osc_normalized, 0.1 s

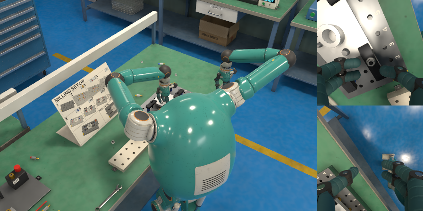R 281 -399 158, 1 1 -100, -100 0 -1, 42, tips 0 -30 146, 12 28 146, -12 29 147. L 384 -77 95, 2 -1 -100, -100 6 -2, 30, tips 0 24 130, 12 -23 130, -12 -23 130. Base. Camera -839 592 1311, 67 -35 -66, -45 -89 1

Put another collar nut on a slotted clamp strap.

[0.000, 0.000, 0.000, 0.000, 0.000, 0.000, 0.34, 0.000, 0.000, 0.000, 0.000, 0.000, 0.000, 0.000, 0.000, 0.000, -0.001, 0.000, 0.045, 0.012, 0.006, 0.000, 0.52, 0.000, 0.000, 0.000, 0.000, 0.000, 0.000, 0.000, 0.000, 0.000, 0.000, 0.000, 0.000]
